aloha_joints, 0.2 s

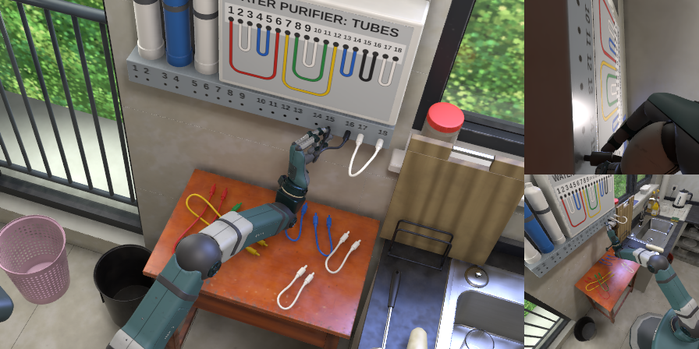R joints 15 49 77 -94 -25, 779 -194 430, 79 -48 39, -20 40 89, 1, tips 11 35 124, 16 58 125, 7 45 63. Torso joints 513. Base. Camera -333 -455 1649, 59 22 -78, 40 -91 4
[0.263, 0.861, 1.338, -1.644, -0.439, 0.01, 0.011, 0.035, 0.124, 0.016, 0.058, 0.125, 0.007, 0.045, 0.063, 0.513, 0.000, 0.000, 0.000]

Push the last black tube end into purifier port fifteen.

[0.261, 0.869, 1.324, -1.638, -0.437, 0.00, 0.017, 0.063, 0.111, 0.021, 0.030, 0.111, 0.007, 0.045, 0.063, 0.513, 0.000, 0.000, 0.000]
